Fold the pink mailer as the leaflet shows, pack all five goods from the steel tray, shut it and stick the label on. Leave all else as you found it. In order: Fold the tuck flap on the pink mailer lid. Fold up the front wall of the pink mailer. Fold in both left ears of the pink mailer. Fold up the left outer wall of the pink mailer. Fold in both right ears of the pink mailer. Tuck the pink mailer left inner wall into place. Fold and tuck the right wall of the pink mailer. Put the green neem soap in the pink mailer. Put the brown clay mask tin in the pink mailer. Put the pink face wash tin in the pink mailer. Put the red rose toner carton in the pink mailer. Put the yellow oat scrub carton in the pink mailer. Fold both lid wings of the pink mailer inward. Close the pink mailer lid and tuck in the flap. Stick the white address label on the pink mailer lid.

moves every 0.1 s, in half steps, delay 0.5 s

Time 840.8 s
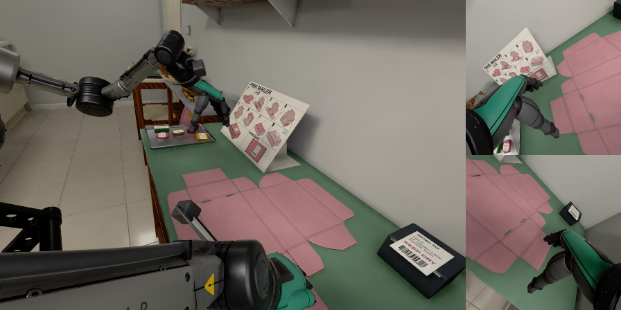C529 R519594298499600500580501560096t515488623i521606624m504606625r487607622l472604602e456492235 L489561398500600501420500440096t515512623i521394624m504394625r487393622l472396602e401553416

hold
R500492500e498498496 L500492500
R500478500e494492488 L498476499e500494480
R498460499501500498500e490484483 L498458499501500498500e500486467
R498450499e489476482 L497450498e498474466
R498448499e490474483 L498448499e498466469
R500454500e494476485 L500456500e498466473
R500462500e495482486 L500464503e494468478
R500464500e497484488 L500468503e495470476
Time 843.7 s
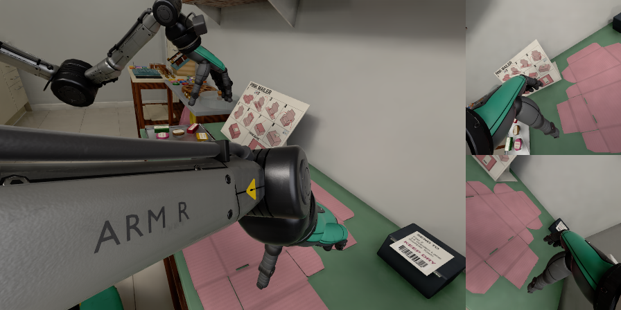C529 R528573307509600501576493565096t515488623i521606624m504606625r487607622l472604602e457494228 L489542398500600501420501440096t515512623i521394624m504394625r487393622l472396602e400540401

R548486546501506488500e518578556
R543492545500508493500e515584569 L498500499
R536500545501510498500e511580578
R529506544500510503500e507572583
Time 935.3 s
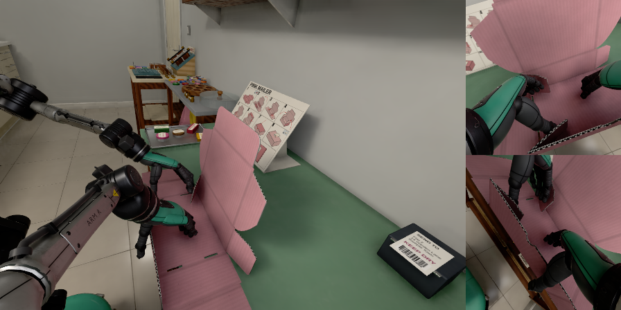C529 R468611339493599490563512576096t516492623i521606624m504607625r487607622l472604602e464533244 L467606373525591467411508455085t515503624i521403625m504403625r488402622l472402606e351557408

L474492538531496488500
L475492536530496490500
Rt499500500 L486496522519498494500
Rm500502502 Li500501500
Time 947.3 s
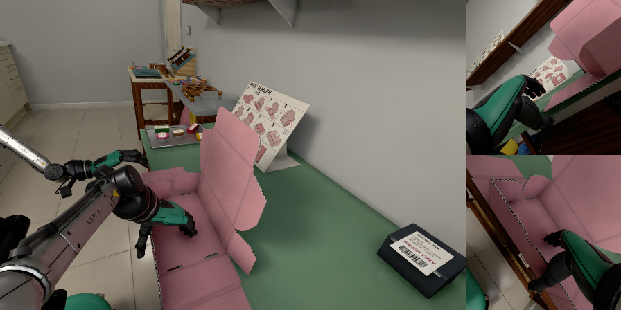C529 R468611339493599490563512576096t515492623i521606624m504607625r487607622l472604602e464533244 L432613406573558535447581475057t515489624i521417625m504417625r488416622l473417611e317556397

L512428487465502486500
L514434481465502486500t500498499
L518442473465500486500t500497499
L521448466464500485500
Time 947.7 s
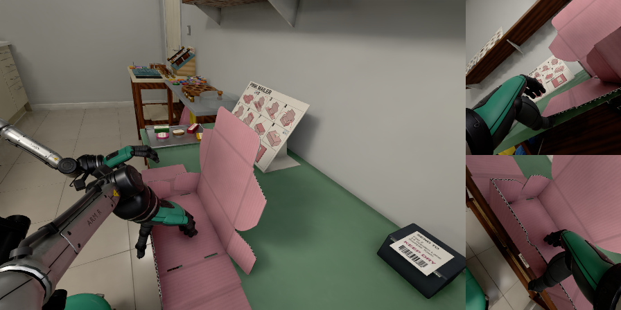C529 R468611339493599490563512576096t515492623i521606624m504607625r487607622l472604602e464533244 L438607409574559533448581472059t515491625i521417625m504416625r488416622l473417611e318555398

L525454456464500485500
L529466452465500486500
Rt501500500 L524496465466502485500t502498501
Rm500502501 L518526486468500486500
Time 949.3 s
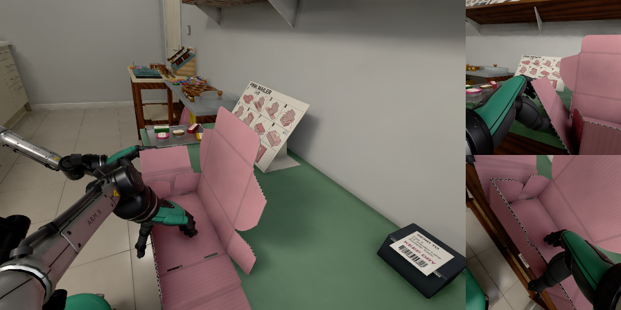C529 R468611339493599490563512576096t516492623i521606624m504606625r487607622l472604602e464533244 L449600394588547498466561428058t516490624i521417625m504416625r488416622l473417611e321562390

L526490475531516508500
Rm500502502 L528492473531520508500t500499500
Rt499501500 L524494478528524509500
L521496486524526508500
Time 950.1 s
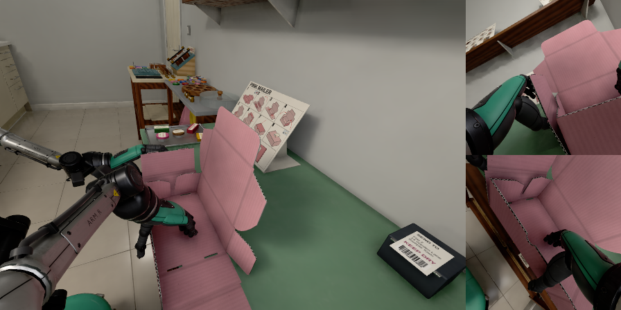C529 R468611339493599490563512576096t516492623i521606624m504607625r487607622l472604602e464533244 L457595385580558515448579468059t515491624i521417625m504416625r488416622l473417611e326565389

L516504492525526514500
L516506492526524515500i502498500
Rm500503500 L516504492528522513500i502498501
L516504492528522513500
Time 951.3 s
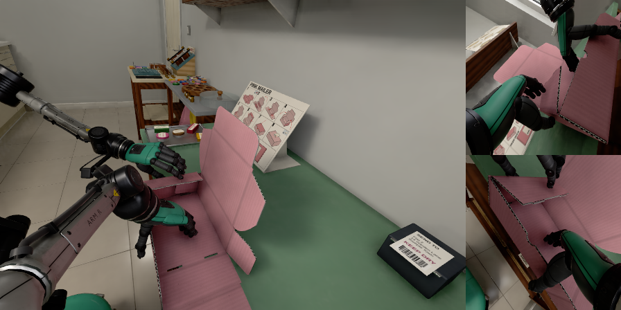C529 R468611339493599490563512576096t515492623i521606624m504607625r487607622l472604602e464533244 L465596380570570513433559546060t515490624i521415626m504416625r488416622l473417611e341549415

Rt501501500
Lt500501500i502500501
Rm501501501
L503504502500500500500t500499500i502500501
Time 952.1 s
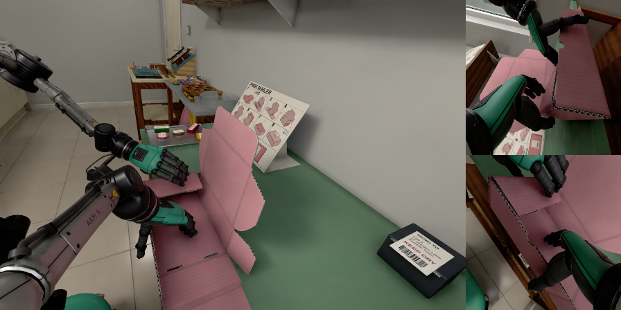C529 R468611339493599490563512576096t516492623i521606624m504607625r487607622l472604602e464533244 L467597379569568526437538568059t515491624i520417625m504416625r488416622l473417611e351540422

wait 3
Li502501499
hold
hold
L503504500
Li501502500
hold
Li500502501
hold
hold
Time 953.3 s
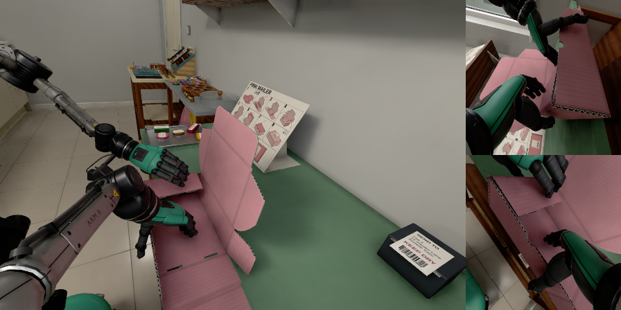C529 R468611339493599490563512576096t516492623i521606624m504607625r487607622l472604602e464533244 L467598379569567526438538568059t515490624i522416625m504416625r488416622l473417611e351540422

Li500502500
Rm499501501
hold
Rm499501502 Li501502500
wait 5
Li501503500
Rm500502501
hold
hold
hold
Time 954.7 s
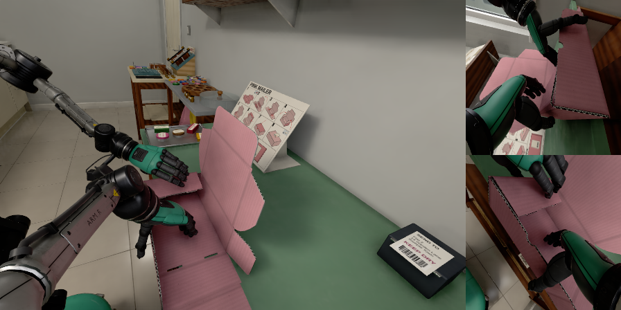C529 R468611339493599490563512577096t516492623i521606624m504606626r487607622l472604602e464533244 L467598379569567526438538568059t515490624i521416625m504416625r488416622l473417611e351540422

hold
hold
hold
hold
Li500503500
hold
Rt499501500m500502500
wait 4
Rm500501502
hold
hold
Rt500500501
hold
Rt501500500m500501502
Li501502500
Rt501501500
Rt500501501
hold
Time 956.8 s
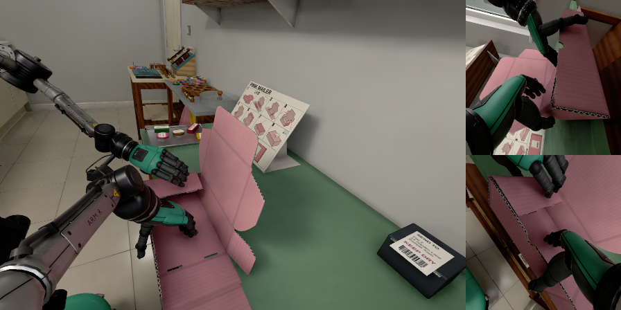C529 R468611339493599490563512576096t515491623i521606624m504607625r487607622l472604602e464533244 L467598379569567525438539568058t515490624i521417625m504416625r488416622l473417611e351541421

hold
Rt500501500
hold
Lt500498500i500503500m500501500r500502500l499494498
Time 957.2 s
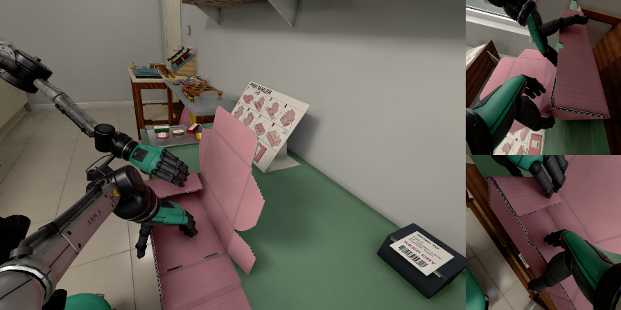C529 R468611339493599490563512576096t516491623i521606624m504606625r487607622l472604602e464533244 L467598379569567525438539568058t515490624i521417625m504416625r488416622l473417611e351541421

L504510501508508506500t500492500i500508500m500507500r500507500l499499498
L504518501516516512500t500488500i500512500m500512500r500512500l499504498
L505522504520520517500t500488500i501500500m500512500r500512500
L503522502521520518500t501497500i500501500m500498500r500502500l500505499
L505524504520520517500t502496499i500502499m500495500
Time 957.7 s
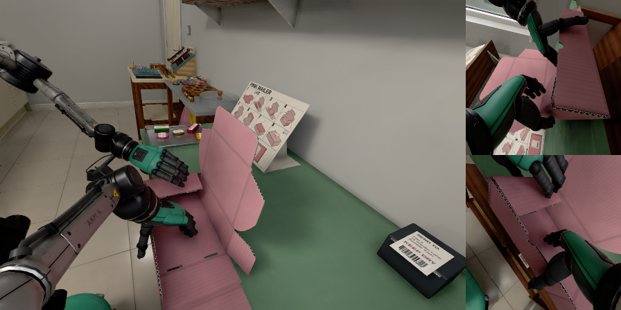C529 R468611339493599490563512576096t516492624i521606624m504606625r487607622l472604602e464533244 L467598379569567526437539568058t515490624i521417625m504416625r488416622l473417611e351541421

L504528505518518516500i500505500
Rt499500499 L504530508516516515500t501498500
L504536511513512512500
Rt499497500 L504542515512510511500
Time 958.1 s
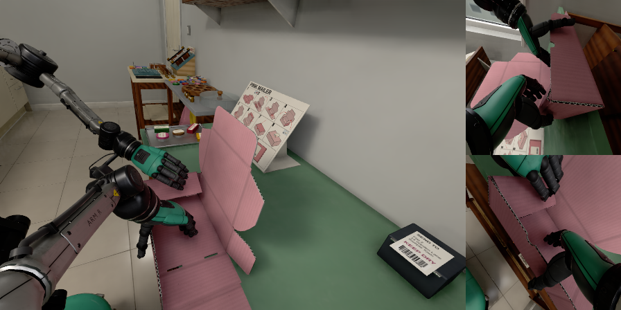C529 R468611339493599490563512576096t516492624i521606624m504606625r487607622l472604602e464533244 L467600379567570526442527577044t514483624i521421626m504427625r488427622l472420609e356535424

L503548520513508512500t501498500i504505500
Rt500497500 L503546520510504513500
Rt500498499m500498501
Li505509501
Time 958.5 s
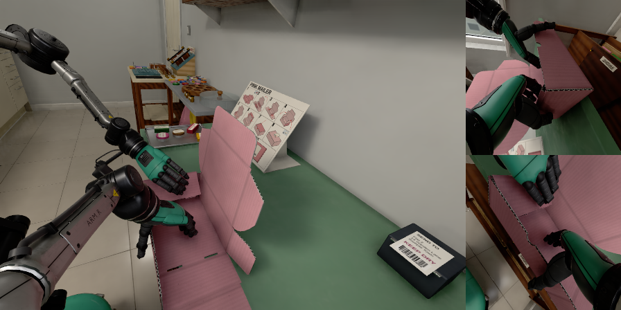C529 R468611339493599490563512576096t516493623i521606624m504607625r487607622l472604602e464533244 L468604380564572527453509588046t515481624i518418625m504422625r488424622l473423609e367524427

Rt500499500
Rm499497502
Rm499497502
Rm499496502
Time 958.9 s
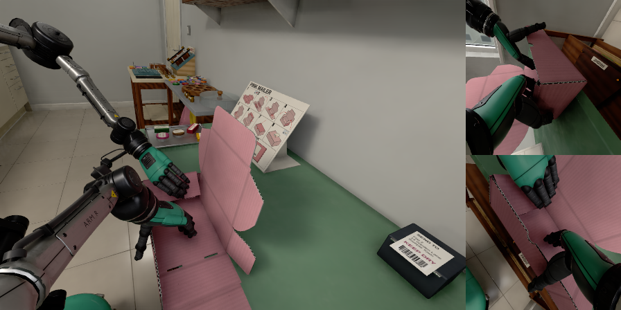C529 R467611338493599490563512576096t515489623i521606624m504609625r487607622l472604602e464533244 L468605380564573526458504591050t515481624i516414624m503418625r488424622l473423609e370522426

hold
Rm500495502 L498540519
L497538520
Rm500494502 L499536522
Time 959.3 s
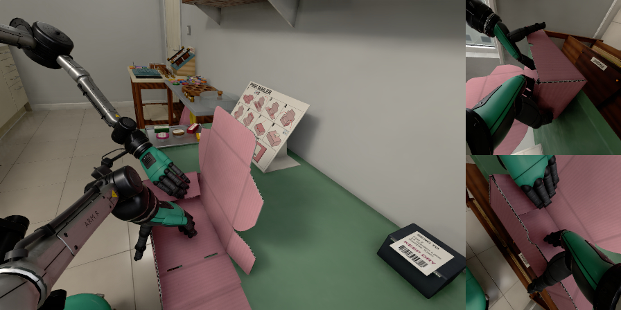C529 R467611338493599490563512576096t515487623i521606624m504609625r487607622l472604602e464533244 L468606380564573525459504591050t515480624i516413624m503418625r488424622l473423609e370522427

Rt501502500 L498534523
L496532525
Rt501502500m499493502 L496532525
hold
Rm499493503
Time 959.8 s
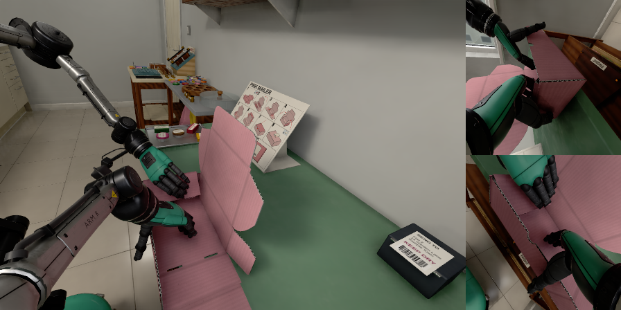C529 R468611338493599490563512577096t515487623i521606624m504608625r487607622l472604602e464533244 L468606381563573525459504591051t516480624i516412624m503416625r488424622l473423609e370522427

R505502504500500500500t500499500 L505504504500500500500
Rt499499500
R502504504
Rt499501500m501500500 Lt500498500i502507501m500501500
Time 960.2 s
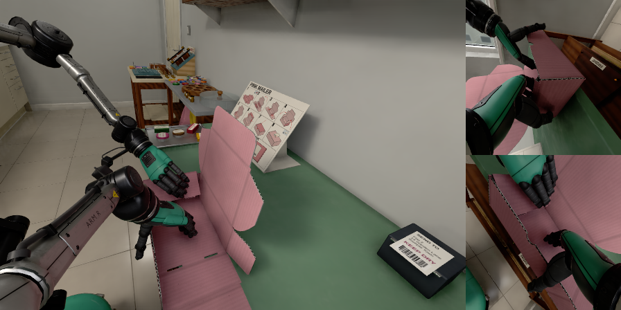C529 R468611339493599490563512577096t516489623i521606624m504607625r487607622l472604602e464533244 L468605382563573525459504591053t516480624i515409624m503413626r488424622l473423609e369521427

Rt500502500m501502500 Lt500498499i502507500
Rt500503500m501502499
R500506500498500503500m501502499
Rt500502500m501503499 Lt500497500
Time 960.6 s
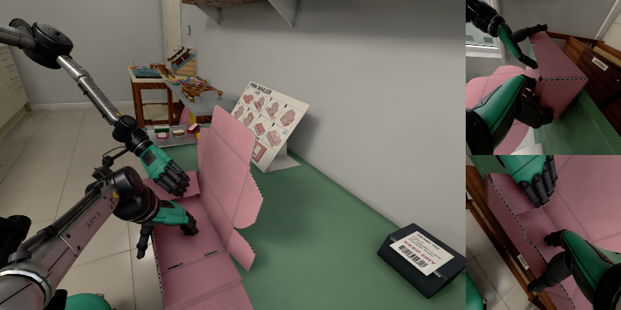C529 R468611340494599492563510577096t515488623i521606624m503601627r487607622l472604602e464533243 L468605382564573524459506591048t516480624i519415625m504421625r488424622l473423609e368522427

Li502506500
Rm501504499
hold
Rm500504499 L499510504
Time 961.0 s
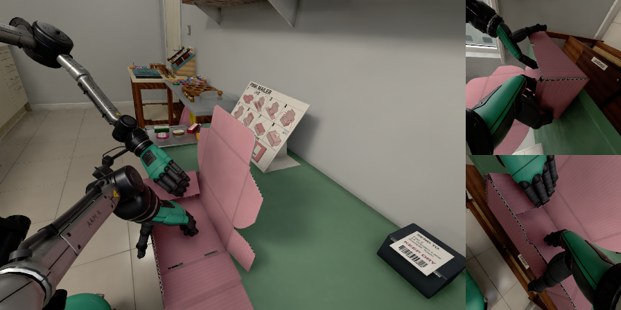C529 R468611339493599491563511577096t515490623i521606624m504603626r487607622l472604602e464533243 L468605382564573524459505591047t516481624i519415625m504422625r488424622l473423609e369522427

R495510496495500506500m500504500 L497522510505496506500
R490518490489500512500m500504500 L494534521510494510500
R491520488490500510500 L492534524510496510500t500499500
Rm501500502 L495532524507496508500i503509501
R498522496m501496503
Rm500495503
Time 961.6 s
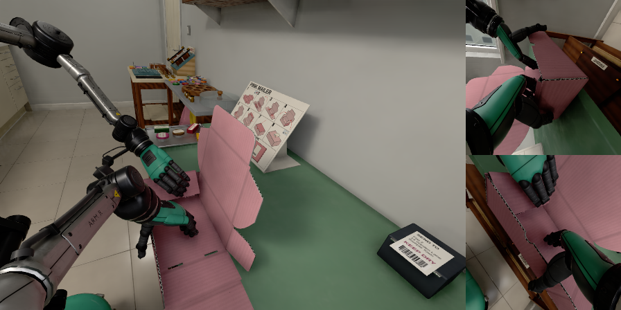C529 R468611339492599490563513576096t516491623i521606624m504606624r487607622l472604602e464533244 L468605382563573525459504591047t516480624i518415625m504421625r488424622l473423609e369521427

Rm500494503 L497530518i504512501
Rm500493503
hold
R505502504499500502500m500492503 L504504505500500500500
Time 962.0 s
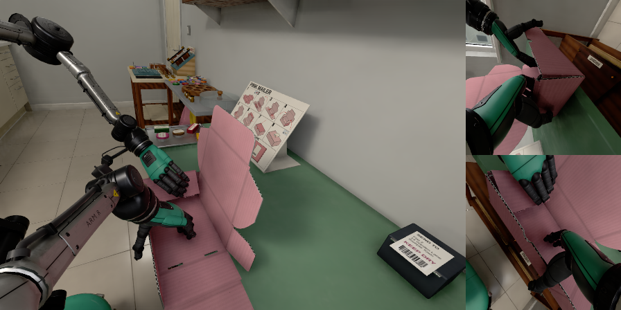C529 R467611338491599489563514576096t516491623i521606624m504612623r487607622l472604602e464533244 L467606383562574527458502591050t516479624i517411624m502416625r488424622l473423609e370520427

Rm501491503
R502504504m500492502
hold
Rm500497501
Rm501497501
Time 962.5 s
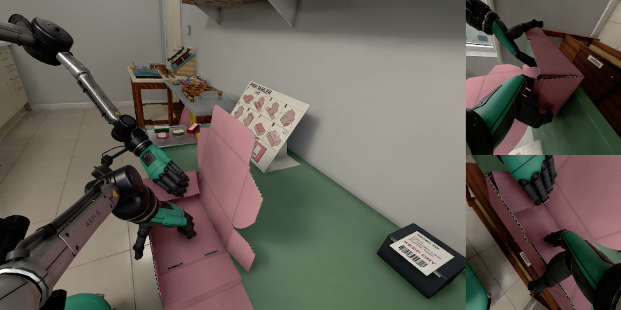C529 R467611338491599490563514576096t516491623i521606624m504610624r487607622l472604602e464533243 L467605383562574527458502591051t516479624i517410624m503416626r488424622l473423609e369520427

Rm501497500
Rm501498500
hold
hold
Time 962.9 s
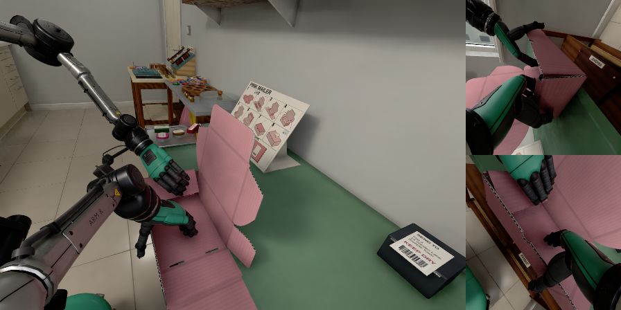C529 R468611339492599490563513576096t516491623i521606624m504605626r487607622l472604602e464533243 L468605383563573526458503591046t516479624i519415625m504421625r488424622l473423609e369520428

hold
R494514495495500504500m500498500 L500524507510498507500
R492522491492500507500 L497540510518496513500
R492524491491500508500m500498501 L496542512520496513500
Rm501496502 L498542513519496514500
Rm501494503 L498546513519496514500
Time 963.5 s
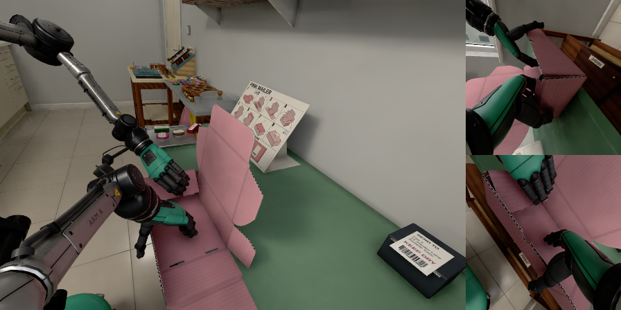C529 R468611339491599490563514576096t516491623i521606624m504605626r487607622l472604602e464533243 L468605383563573526458503591046t516479624i519415625m504421625r488424622l473423609e369520428

Rm501492503 L498548513519496514500
Rm501491503 L496550515521496516500
Rm501491503 L498552516521496516500
Rm501491504 L499546512520496513500e542498477
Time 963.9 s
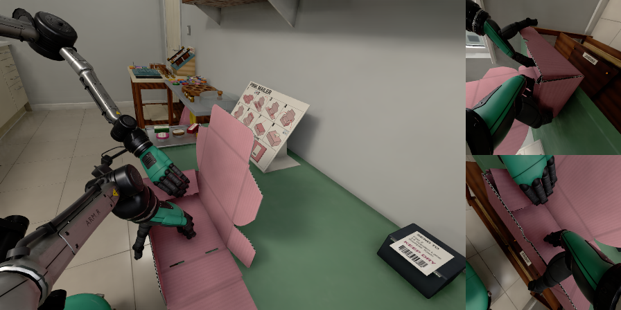C529 R467611338491599488563515576096t516491623i521606624m503610623r487607622l472604602e464533244 L467606383560573533458493590047t515480624i516415624m503420625r488424622l473423609e375516426

Rm502490504 L499548512520494513500e537508478
L499550512517494510500e533512480
Rt500499501m502489504 L498550513514492508500e526516482
R508506503499500502500t500497500m502488503 L509506504499500502500
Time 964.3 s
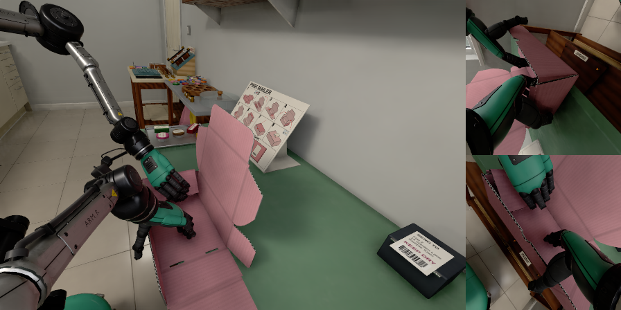C529 R467611338492599489563514576096t516491623i521606624m503609624r487607622l472604602e464533244 L467608383556573540459482589053t514481624i520415625m500412625r487423622l473423609e382511424

Rt500497500m502488503
R503506502m501490502 Li500508500r500501500
Rm500494501 Lt500496500r500501500
Rm500496501 Lt500495500i499507500m502507500
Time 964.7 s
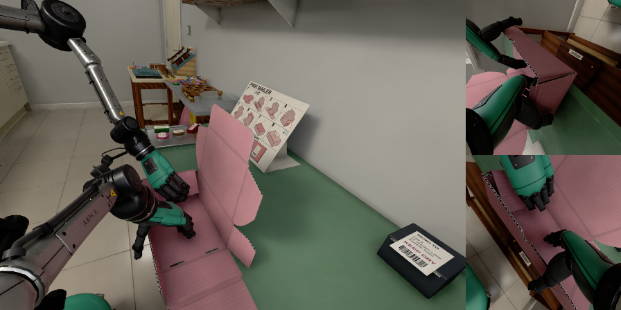C529 R467611338492599489564514576096t515491623i521606624m503609625r487607622l472604602e464533244 L467609383555572543462476589055t515483624i520415625m499412624r486423622l473423609e386508422

Rm500496500 Lt500494499i499508500m502508500r500502500
Rt499501500m500497500 Lt500493499i499509500
Rt499502500m500498500
Rm499499500 Lt500492499i499510499m502509499r500499500
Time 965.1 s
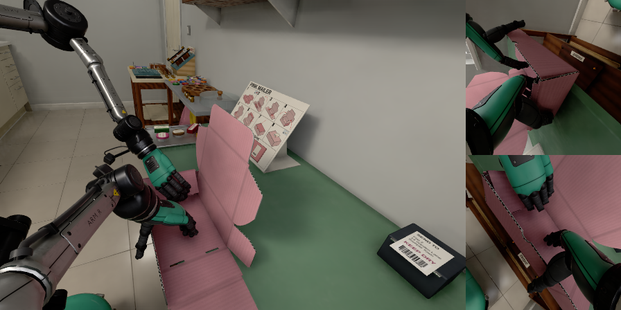C529 R468611339493599490564512576096t516488623i521606624m505602627r487607622l472604602e464533243 L468608383555573540463478590050t516481624i521417625m502415625r487424622l473423609e385508423

Rt500502500m499500500 Lt501491498i499511499
Rt500502500 Lt501489498m502510499
Rt500502500m499501499
R498512496495500506500 L503512502500494500500t501488498i499511499r500501500
R493522492493500510500m499502499 L503512502497492498500t501486498i499512499m502510499
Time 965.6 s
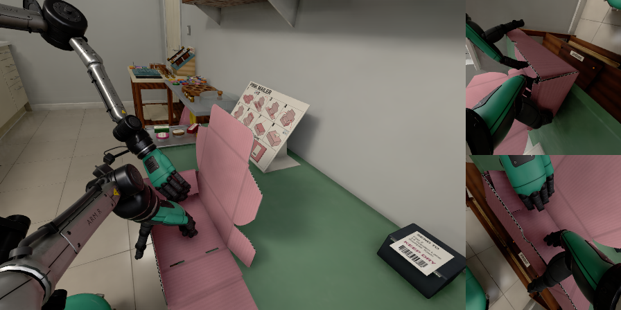C529 R468611339492599489564513576096t515488623i521606624m505602626r487607622l472604602e464533243 L468608383555573541463478590049t515480624i521417626m502415625r487426622l473423609e385508423

R493524492493500510500m500502501 L502514501494492495500
L502514501494492495500t502484497i499513499m502511499
L504516501492494494500
Rt500501500m501500503 L504516501492494494500t504482496i499514498m502512498r500499500
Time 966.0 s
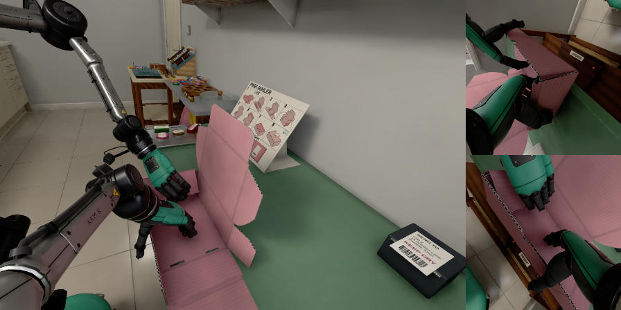C529 R468611338492599489563514576096t515491623i521606624m504604625r487607622l472604602e464533243 L468608383555573540463478590048t516480624i521418625m502416625r487425622l473423609e386508423

L503518500492492494500t503481495i498514498
Rm502501503 L503518500490494493500t504480495i498515498
Rt501500501m502501503 L504518498489494492500t505479495r500501500
L504518498490494490500t506478495i498515498m501512498
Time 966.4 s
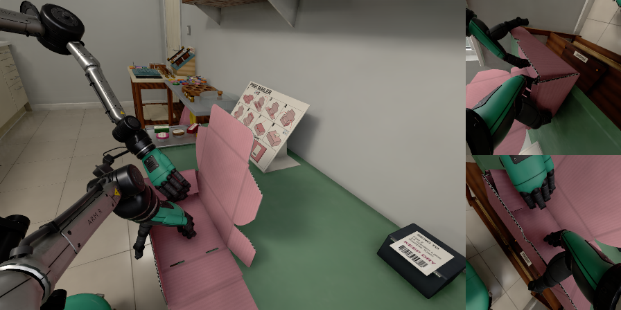C529 R467611338490599489563515576096t515491623i521606624m503606623r487607622l472604602e464533244 L468608383556574538460484590047t513479623i522418625m502416625r487426622l473423609e382511424

L504518498493496492500t507477495i498515498
Lt507476494i498516498m501513498
Lt508475494i498516498r500499500
Rm502502502
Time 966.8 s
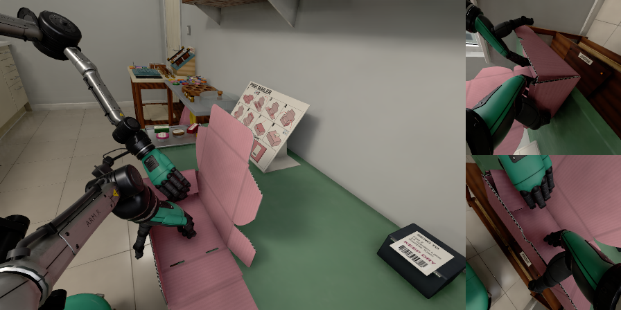C529 R467611338491599489563514576096t515492623i521606624m503606625r487607622l472604602e464533243 L468609383557575533457493590046t510479623i523420625m503416625r487425622l473423609e377517426

Lt508474493i497517497m501514498
L504514498498498496500r500501500
Rt499500499m503502501
Rt499499499m503503501
Rt499498499
